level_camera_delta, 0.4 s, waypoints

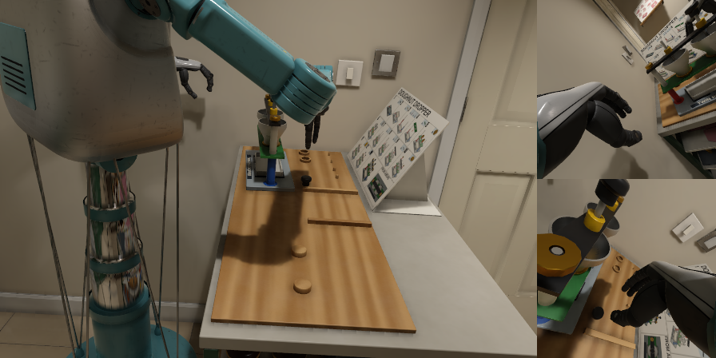R 143 383 1143, 0 100 0, 23 0 97, 42, tips 15 19 125, 21 76 126, 4 75 126. L -204 320 1404, 39 91 16, -85 42 -33, 39, tips 15 -20 125, 21 -73 126, 4 -74 125. Base. Camera 532, 3 41 91, 100 -7 0

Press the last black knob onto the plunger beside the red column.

R500587500500500500499t500500500i500500500m500500500 L500500500500500500501t500500500i500500499m500500500 B500500500
